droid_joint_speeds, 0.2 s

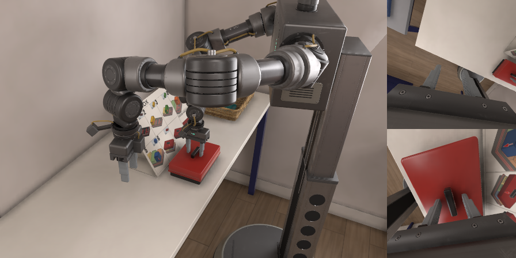R joints 70 -2 -117 85 -63 -18 -75, 397 -10 83, 0 0 -100, 96 -29 0, 50. L joints 112 56 -121 92 -77 11 -60, 511 481 360, 0 0 -100, -7 -100 0, 50. Torso joints 933. Base. Camera 236 1183 977, 12 -83 -54, -99 -16 2

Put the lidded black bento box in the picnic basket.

[-0.01, 0.00, -0.01, -0.02, 0.01, 0.00, -0.01, 0.55, 0.00, 0.00, 0.00, -0.01, 0.00, 0.00, 0.00, 0.55, 0.000, 0.000, 0.000, 0.00]
